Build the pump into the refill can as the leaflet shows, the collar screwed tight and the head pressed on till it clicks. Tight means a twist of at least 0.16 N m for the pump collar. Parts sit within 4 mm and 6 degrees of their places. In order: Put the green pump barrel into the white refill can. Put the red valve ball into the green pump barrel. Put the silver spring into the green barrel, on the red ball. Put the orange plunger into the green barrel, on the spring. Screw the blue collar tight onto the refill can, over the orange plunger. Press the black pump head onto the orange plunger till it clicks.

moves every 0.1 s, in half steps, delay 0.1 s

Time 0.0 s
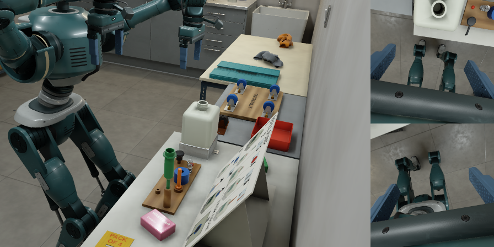C528 R448584504500600500460500408110e394544453 L512599547500600500459500409110e498556621

hold
B503502500
B511509500
B522517500
B531525500
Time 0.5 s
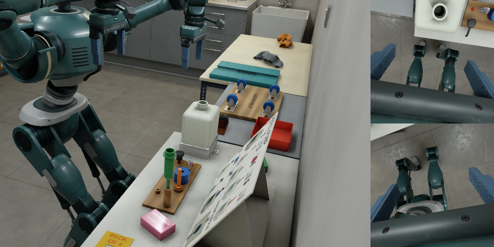C528 R451584505500600501460501409110e396544454 L515599548501600500459500409110e500556621

B536529500
B537530500
B535527501
B529523501
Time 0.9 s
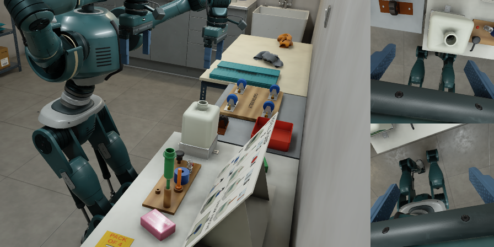C528 R470584510500600500460500408110e414544458 L534599553500600500459500409110e518556626

B519516500
B508507500
hold
hold
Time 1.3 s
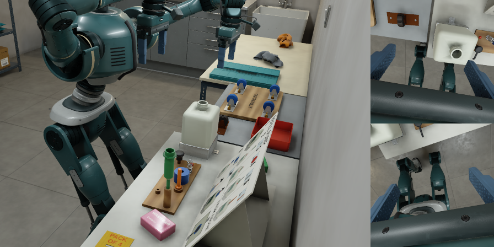C528 R480584512500600500460500408110e426544461 L544599556500600499459499409110e529556629

hold
hold
hold
hold
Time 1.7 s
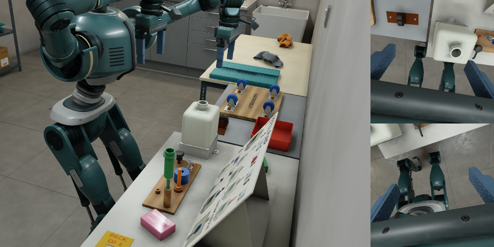C528 R479584512500600500460500408110e425544461 L543599556500600500459500409110e528556629

R503506490500500500497 L501500510
R508512476500502500488 L504500524
R513522455 L509500545
R518532437500502500489 L510500559
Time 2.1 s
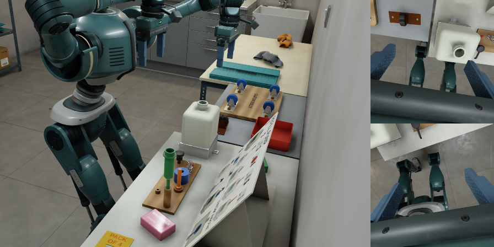C528 R480586509500600501459501409098e425545460 L543599559500600500459500409110e528556631

R524542421500504500500 L513500569
R526544414498504500487e486536477 L513500573
R526546410498504500500e485534481 L513500573
R526544412498504500486e489534481 L513500573
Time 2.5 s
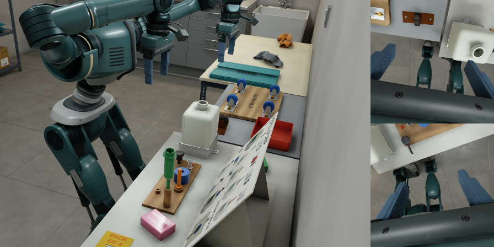C528 R485594492500600501457501410076e422553454 L546599574500600499459499409110e528558644

R526546410e495534484 L513500573
R528546412498504500486e497528488 L513500573
R528546412 L513500573
R526544412498504500489 L513500571
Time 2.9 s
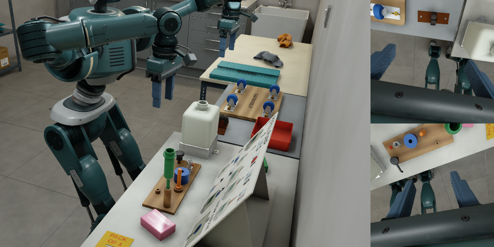C528 R492604473500600500454500411053e421560451 L548599590500600499459499409110e524562657

R524542417500504500500 L513500569e476512550
R521536427500504500497 L511500565
R516526447 L508498551
R510516469 L506500532
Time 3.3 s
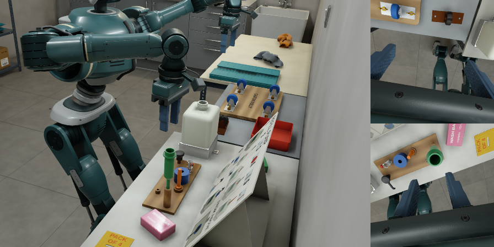C528 R497613456500600501452500412042e422565449 L551599604500600499459500409110e519565668

R505506486 L503500516
R502502496
hold
hold
R502506502498500500494
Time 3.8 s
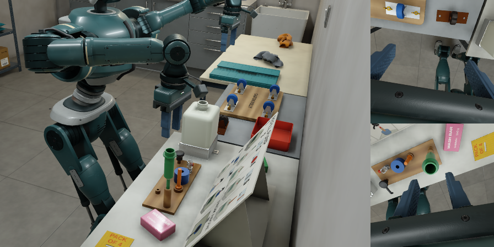C528 R498614453500600500452500412042e423566449 L551599608500600500459500409110e518567671

R502518504500500498492
R502536504
R500550502
R500556502e498512496
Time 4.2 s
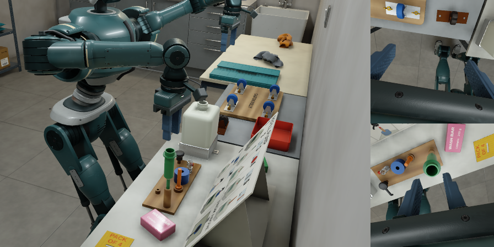C528 R498618454501600500452501412034e423568449 L551599608500600500459500409110e518567671

R500552500
R500538500
R500526500
R500512500
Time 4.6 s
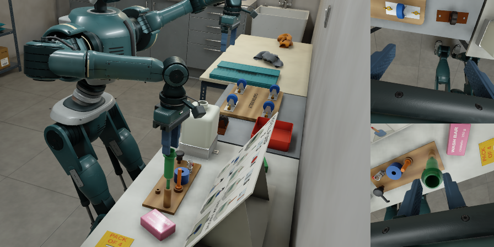C528 R498629454501600500452501412034e423570448 L551599607500600500459500409110e518566671

hold
hold
R500498500500500500485
hold
R500500500
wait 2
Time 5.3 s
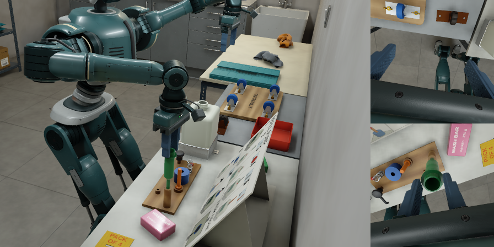C528 R498630454501600500452501412034e423571448 L551599607500600500459500409110e518566671

hold
hold
hold
R500498500
R500486500
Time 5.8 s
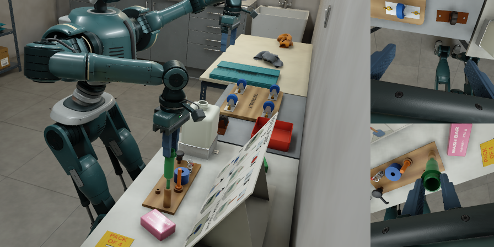C528 R498630454501600500452501412026e423571448 L551599607500600500459500409110e518566671

R500472500
R500454500
R502440500
R502432500
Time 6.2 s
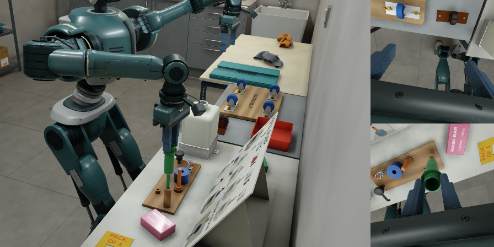C528 R498625454501600500452501412026e423569448 L551599607500600500459500409110e518566671

R502430500
R501424508e505468512
R505418516e509464515
R513422543500498500500e521462517
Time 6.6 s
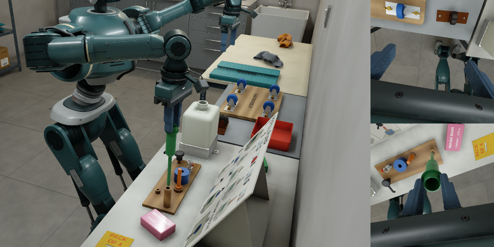C528 R498609454501600501452501412026e424564450 L551599607500600500459500409110e518566671

R523434570500496500500e531460522
R528448586498496500500
R531458594500496500500
R531462598500494500500
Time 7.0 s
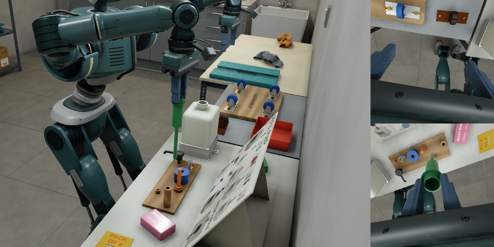C528 R502595467501600500454500411026e430556454 L551599607500600500459500409110e518566671

R531464598502494500500e546464537
R531462598502494498500e545462543
R531462598500494498500e547466545
R531466598500494500500e551470550
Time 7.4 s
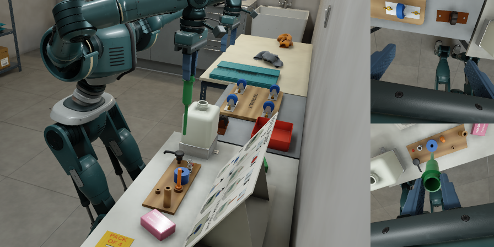C528 R508587489501600500458500409026e440548462 L551599607500600500459500409110e518566671

R531470598500494500500e550472554
R531476600500494500500e550476558
R531482602500494498500e550478562
R533488605502494498500e550484566
